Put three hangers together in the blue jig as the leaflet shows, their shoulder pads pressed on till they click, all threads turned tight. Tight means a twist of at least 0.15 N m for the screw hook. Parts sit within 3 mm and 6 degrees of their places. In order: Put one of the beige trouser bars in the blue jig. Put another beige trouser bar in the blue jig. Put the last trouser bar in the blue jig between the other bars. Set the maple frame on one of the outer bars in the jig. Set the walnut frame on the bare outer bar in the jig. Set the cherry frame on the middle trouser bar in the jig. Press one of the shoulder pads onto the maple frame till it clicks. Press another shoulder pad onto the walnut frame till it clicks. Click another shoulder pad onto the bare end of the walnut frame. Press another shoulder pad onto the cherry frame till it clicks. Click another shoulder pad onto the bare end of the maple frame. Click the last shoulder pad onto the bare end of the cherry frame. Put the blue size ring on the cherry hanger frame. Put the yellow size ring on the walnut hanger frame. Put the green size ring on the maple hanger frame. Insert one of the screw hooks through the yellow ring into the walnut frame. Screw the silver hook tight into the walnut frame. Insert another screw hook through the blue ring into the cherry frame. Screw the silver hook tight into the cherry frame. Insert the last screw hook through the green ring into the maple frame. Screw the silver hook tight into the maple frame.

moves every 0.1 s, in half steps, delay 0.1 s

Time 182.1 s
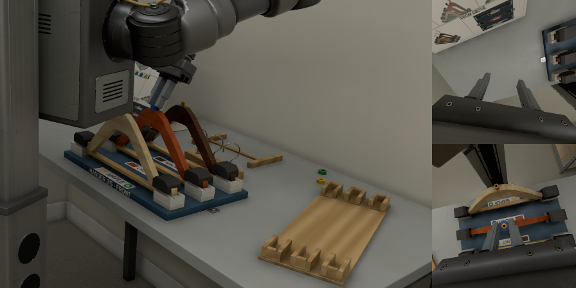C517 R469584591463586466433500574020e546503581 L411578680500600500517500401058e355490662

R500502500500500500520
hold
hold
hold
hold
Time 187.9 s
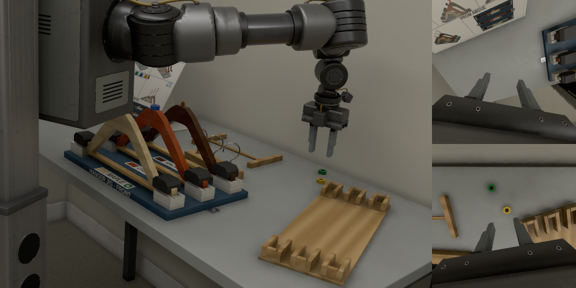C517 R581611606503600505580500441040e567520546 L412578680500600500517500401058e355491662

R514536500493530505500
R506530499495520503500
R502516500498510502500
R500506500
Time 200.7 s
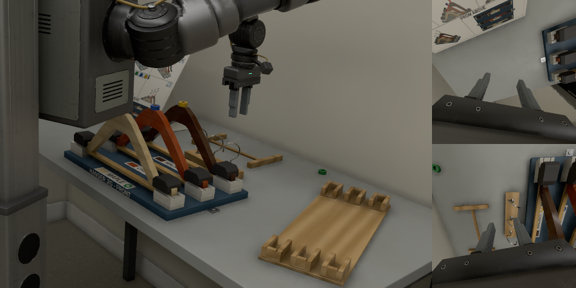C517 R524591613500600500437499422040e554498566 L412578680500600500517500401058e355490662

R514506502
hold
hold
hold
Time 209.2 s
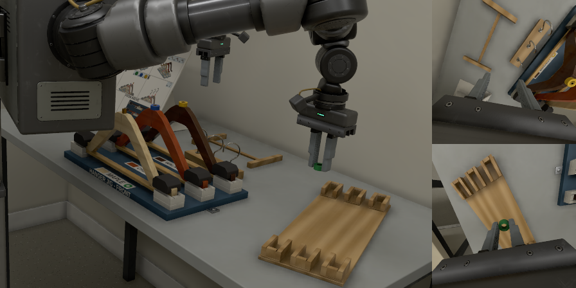C517 R562591521500600501429500570021e542502467 L505578644500600501449500414058e450490666

R499498506498500500500 L495500505500498500500 B493500497
B478500501
B462500501
B452500500
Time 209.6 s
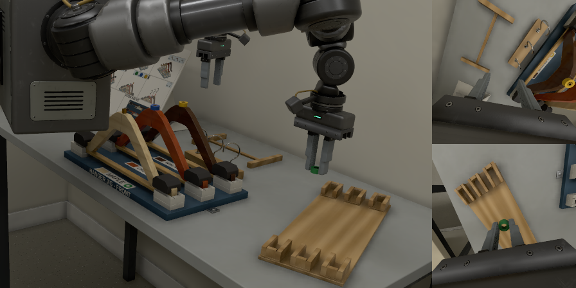C517 R556592519499600499429500571021e535502463 L500579642499600500449500414058e443490663

L485490490500500498500 B450500500
B456500500
B471500500
hold
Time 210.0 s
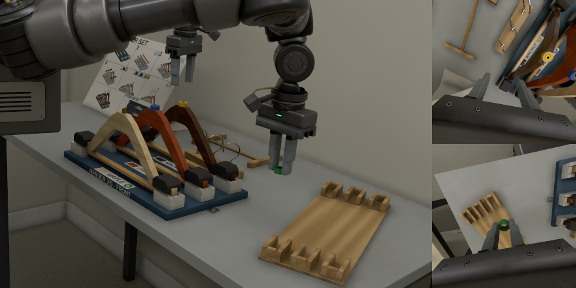C517 R538590509501600500429501571021e522502457 L481576632501600501449501414058e430490656

hold
hold
hold
hold
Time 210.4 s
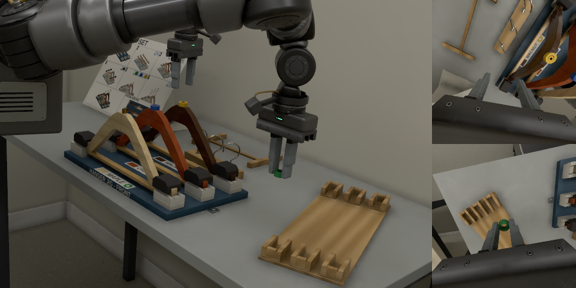C517 R540592510499600499429500571021e519502456 L483579633499600500449500414058e428490655

hold
hold
hold
R486494514500492500500
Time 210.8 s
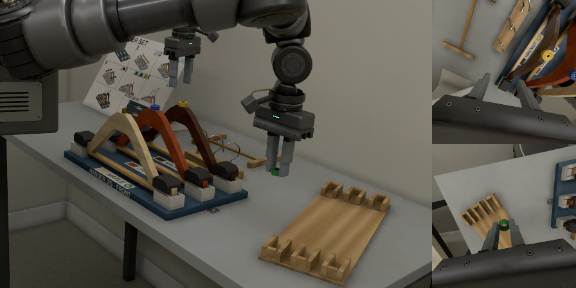C517 R539591510500600500429500571021e519502455 L482578633500600500449500414058e428490655

R464484525500482500500
R438472545500472500500
R426468557500464500500
R418466566500460500500
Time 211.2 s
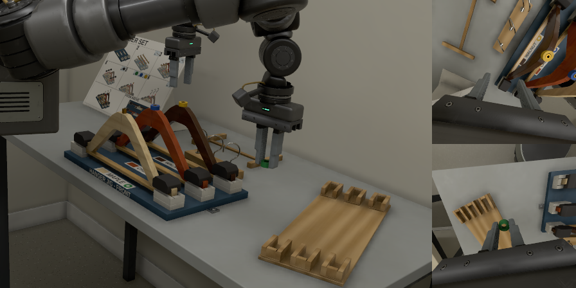C517 R531588515500600500421500561021e519500458 L482578632500600500449500414058e428490655

R416466568500456500500e491462557
R412466567500456502500e488460565
R410464569500456502500e485460570
R410466571500458502500e484466572
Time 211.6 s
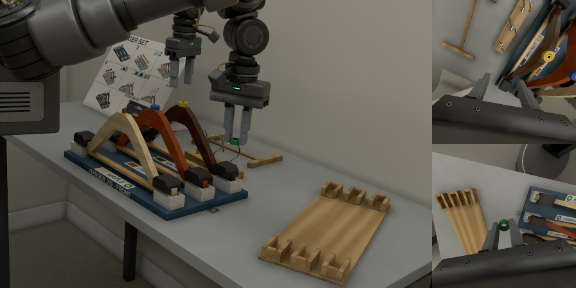C517 R516582528501600500407501536021e518493469 L482578633500600500449500414058e428490655

R408468570500458502500e481468578
R407472572500456500500e476468583
R407474574500456500500e472468587
R403476576500456500500e465472592
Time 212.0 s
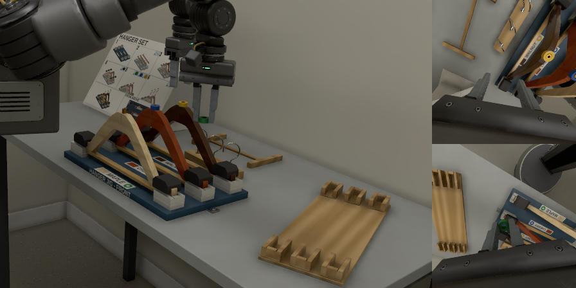C517 R498576541501600500400501509021e514487483 L482578633500600500449500414058e428490655

R403476576500458502500e461474593
R402478577502458502500e455476592
R402478577502456502500
R403482576500456500500
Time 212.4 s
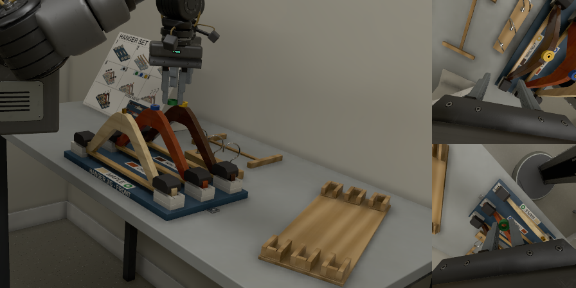C517 R480571556500600500402500481021e506481501 L482578633500600500449500414058e428490655

R405482574500456500500
R412488567500458500500
R421496560502458500500
R433510550502458500500
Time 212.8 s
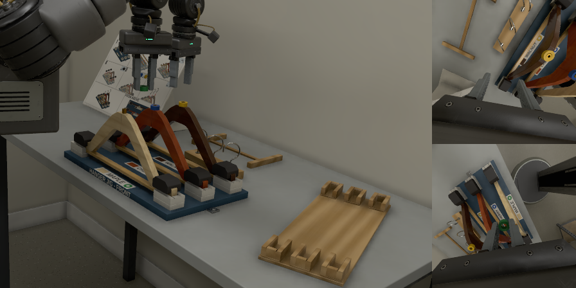C517 R463568569501600499411500454021e495478518 L482578633500600500449500414058e428490655

R449520540502460502500e460506550
R470528525500470502500e476510535
R486528512500480500500
R496520501
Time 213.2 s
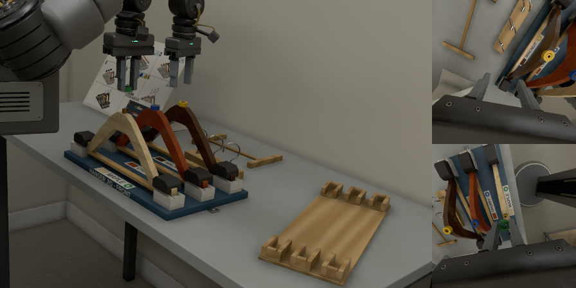C517 R454572577500600500424500435021e487479528 L482578633500600500449500414058e428490655

hold
hold
hold
hold
R500510500
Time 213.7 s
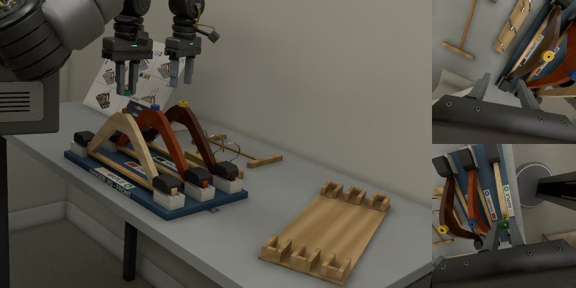C517 R453574576500600500426500433021e487480530 L482578633500600500449500414058e428490655

R498520500
R498526498
R498526500
R500526498
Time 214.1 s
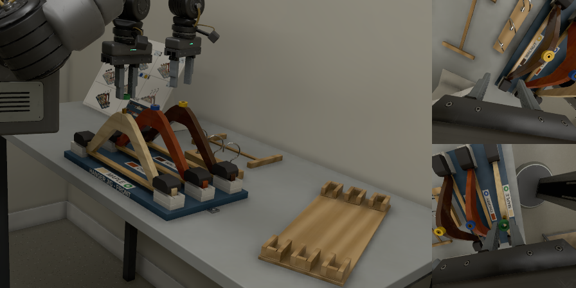C517 R453577576500600500426500433021e488482531 L482578633500600500449500414058e428490655

R498526498
R500520498
R498514500
R500508500
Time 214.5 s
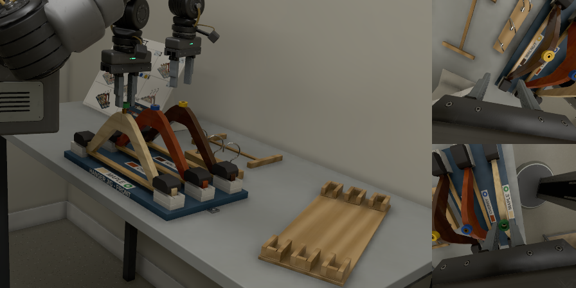C517 R453582576500600500426500433021e489486533 L482578633500600500449500414058e428490655

R500506500
R500506500
R500506500
R500504500
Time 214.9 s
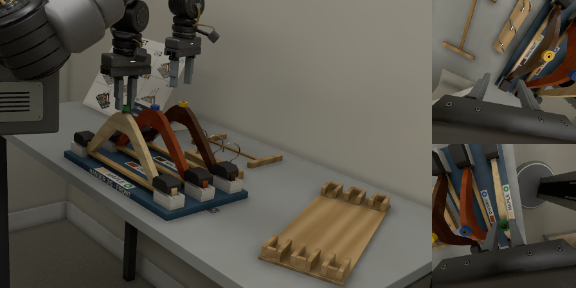C517 R453583576500600500426500433021e489487533 L482578633500600500449500414058e428490655

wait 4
R500500498
hold
hold
hold
R498504500
R498508500
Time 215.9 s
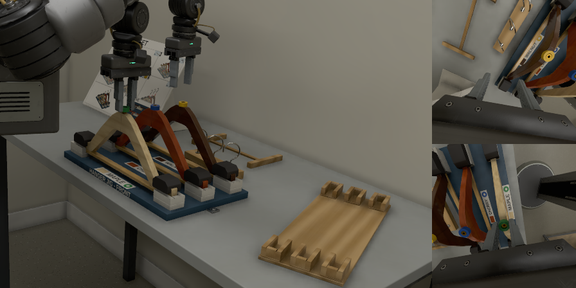C517 R453584576500600500426500433021e489487533 L482578633500600500449500414058e428490655

R500508500
R500506500
hold
hold
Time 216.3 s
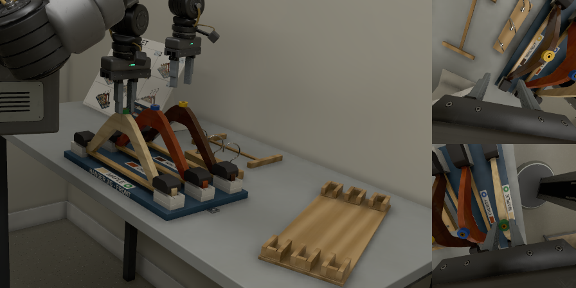C517 R453585576500600500426500433021e489488534 L482578633500600500449500414058e428490655

R500502498500498500518 L500500500500500500472
hold
hold
R500500500
R500496500
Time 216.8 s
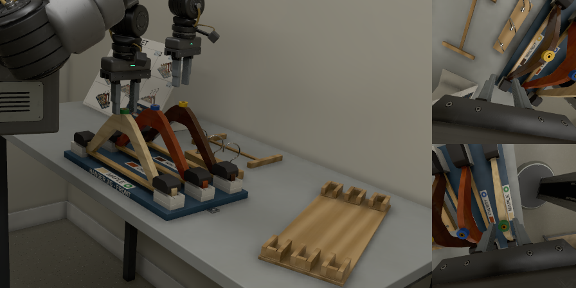C517 R453585576500600500427500432040e489488534 L482578633500600500449500414030e428490655

R500476498 L506506499500492500500
R505454493 L512516498500484500500
R521442473 L523528496500472500500
R540444450 L529536495500464500500
